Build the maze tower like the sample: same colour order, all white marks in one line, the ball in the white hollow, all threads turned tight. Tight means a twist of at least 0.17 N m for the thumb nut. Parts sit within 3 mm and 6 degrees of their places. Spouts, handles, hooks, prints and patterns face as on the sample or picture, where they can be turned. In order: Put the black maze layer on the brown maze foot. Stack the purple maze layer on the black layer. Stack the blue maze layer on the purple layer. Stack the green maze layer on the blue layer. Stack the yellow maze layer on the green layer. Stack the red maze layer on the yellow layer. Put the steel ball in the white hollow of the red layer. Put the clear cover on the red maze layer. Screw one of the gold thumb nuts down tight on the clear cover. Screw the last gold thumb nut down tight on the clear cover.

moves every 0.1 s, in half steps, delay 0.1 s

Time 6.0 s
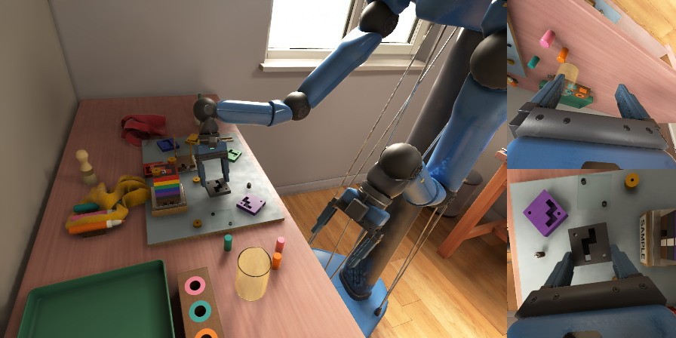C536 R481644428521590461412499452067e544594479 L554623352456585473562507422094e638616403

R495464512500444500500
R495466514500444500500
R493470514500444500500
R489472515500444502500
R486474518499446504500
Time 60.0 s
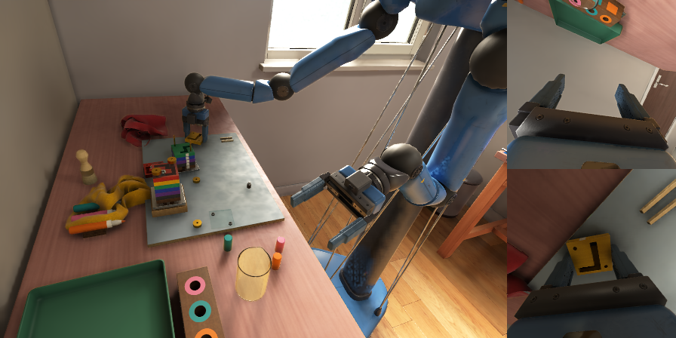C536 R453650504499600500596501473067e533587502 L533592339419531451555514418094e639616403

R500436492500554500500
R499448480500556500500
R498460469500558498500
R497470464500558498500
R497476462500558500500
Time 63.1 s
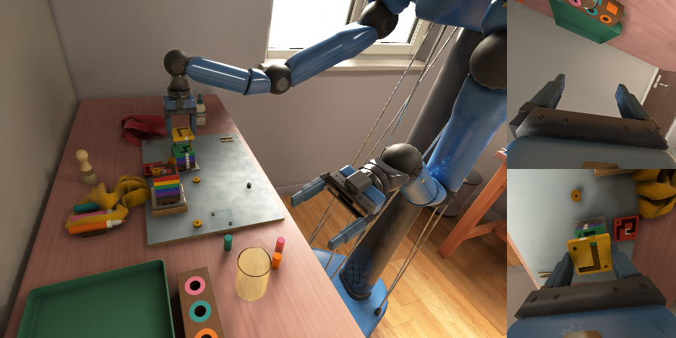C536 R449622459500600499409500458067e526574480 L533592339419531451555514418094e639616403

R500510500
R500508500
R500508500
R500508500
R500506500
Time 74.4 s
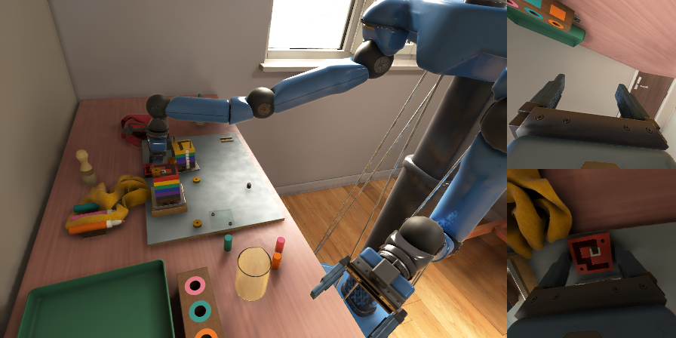C536 R426653449486599494462500592082e514588463 L543615307424531443563514423094e642640380

hold
R500500500500498500460
R500500500500498500460
R500498500500500500460
R500498502500500500460
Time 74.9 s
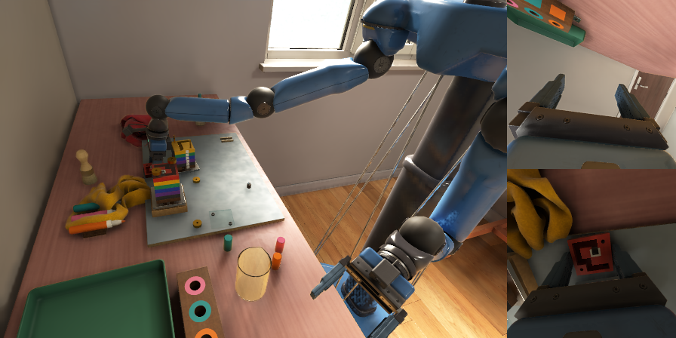C536 R426653449486599494461500592068e513588463 L543615306424531443563514423094e642640381

R500500502500500500490
R502500500500500500490
R502498500500500500490
R500500500
hold
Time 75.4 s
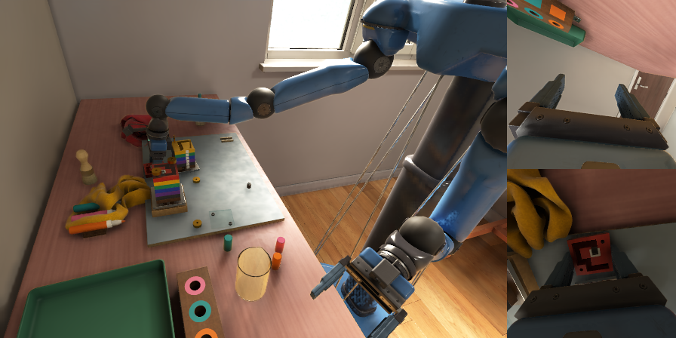C536 R426653449486599494461500592067e514588463 L543615307424531443563514423094e642640381

hold
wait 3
R502496500 L500496500
R500486500e502490500 L500486500e502488501
R500472500e500472500 L500474502e502472501
R500460500e500462500 L502462501e502462501
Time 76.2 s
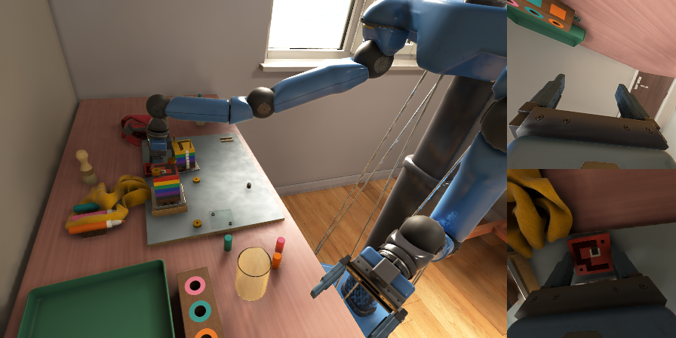C536 R426652449486599494461500592067e514587463 L543614306424531443563514423094e642639380

R502452501e502464500 L502452500e495462497
R502450500e502464500 L502450500e495462495
R500458500e500462500 L500458500e498462499
R500462500e500462500 L500462500e500462500
R500462500e500462500 L500460500e500462500
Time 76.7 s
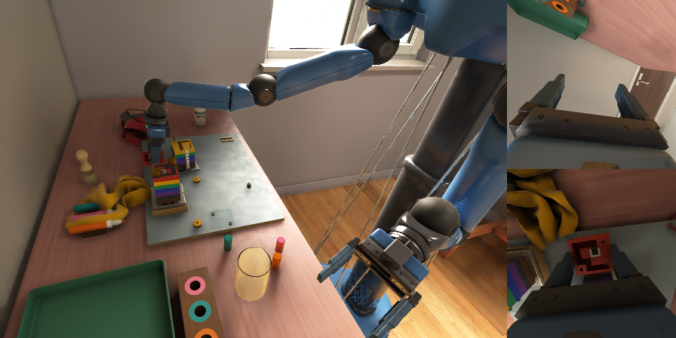C536 R426640449486599494461500592067e514577463 L544601307424531443563514423094e641628380

R500460500e500462500 L500460500e500460500
R500460500e500460500 L500462500e502460501
R500460500e500460500 L502460500e502460501
R500460500e500462500 L502460500e502460501
R500462500e500462500 L500462500e502460501
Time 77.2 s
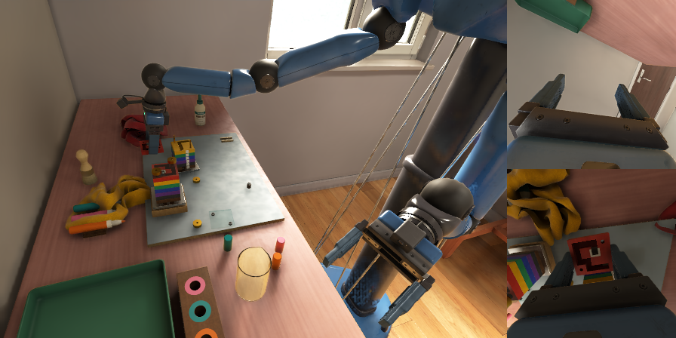C536 R426629449486599494461500592067e513566463 L543590307424531443563514423094e641617380

R502464500e500462500 L500464500e502460501
R500468500e500460500 L500468500e505460505
R500480502e500468500 L500480500e508466506
hold
hold
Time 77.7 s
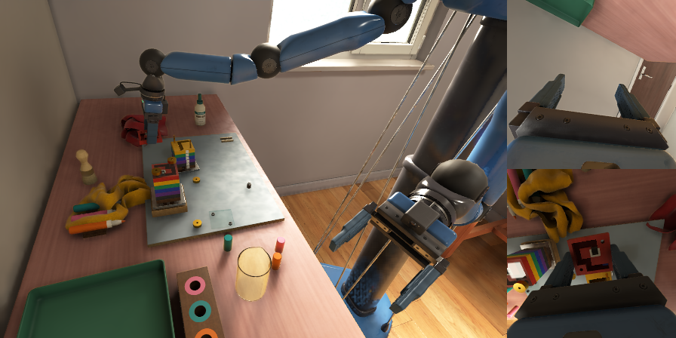C536 R426620449486599494461500592067e513555463 L543582306424531443563514423094e642607380

hold
L500498500
R500498498
R504496501
R518496508
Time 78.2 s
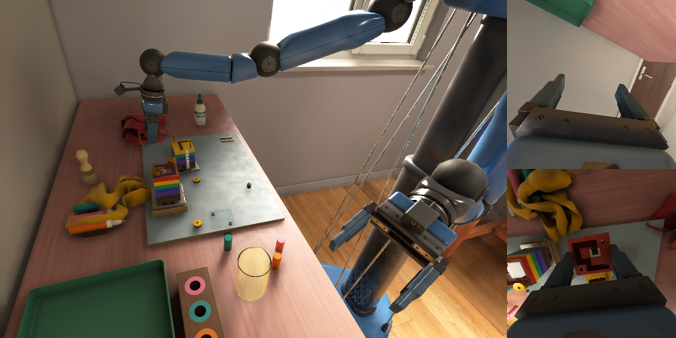C536 R426620449486599494461500592067e513555463 L543582307424531443563514423094e642606381

R535494516
R551492524500498500500
R563490529
R569496530500498500500
R569502530
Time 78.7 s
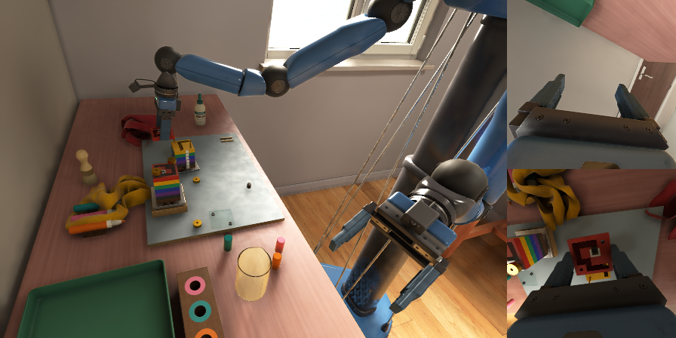C536 R437618454485599493460500592067e524573466 L543582307424531443563514423094e642606381

R556510525501498498500
R533520514
R514518507
hold
R500500500
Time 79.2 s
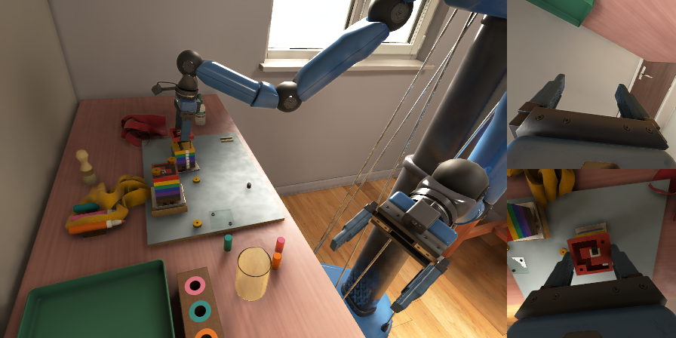C536 R449621459486599494459500591067e534584469 L544582307424531443563514423094e642606381

hold
hold
hold
hold
R500502500498498500500
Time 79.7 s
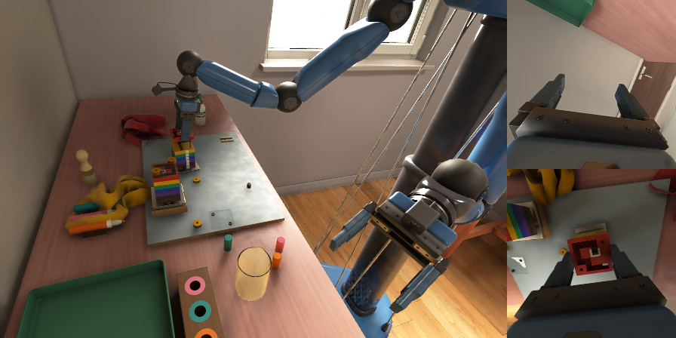C536 R449621459486599494459500591067e534584469 L543582307424531443563514423094e642606381

R500504500
R502506500
R502508500
R502508500
R500508500
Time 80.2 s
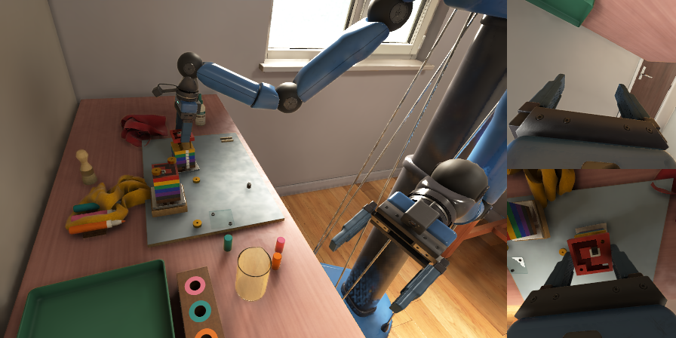C536 R449623459486599493458500591067e535584469 L543582307424531443563514423094e642606381

R500508500
R500506500
R500504500
R500504500
hold
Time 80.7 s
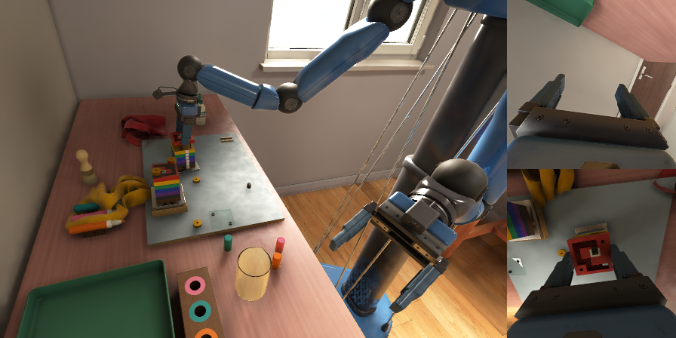C536 R449625459486599493458501591067e535585469 L543582307424531443563514423094e642606381

hold
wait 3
R500500502
R500504502502498500500
R500508502
R500508500
